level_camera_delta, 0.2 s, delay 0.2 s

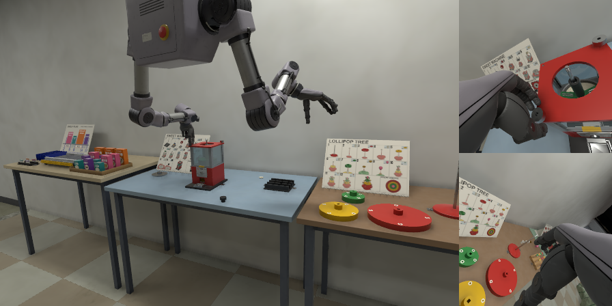R 387 90 1182, 33 92 -20, 94 -31 17, 96, tips 15 -12 123, 26 105 124, 5 106 125, -16 106 122, -40 102 103. L -245 255 1644, 1 100 -1, -2 -1 -100, 32, tips 15 -23 124, 23 -71 125, 5 -69 125, -11 -40 66, -27 -38 59. Base. Camera 524, -1 20 98, 100 4 0

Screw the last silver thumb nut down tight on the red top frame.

R500500500t500500500 L500501501501395502501t500500500i500500500m500500500r500500500l500500500 B500500500
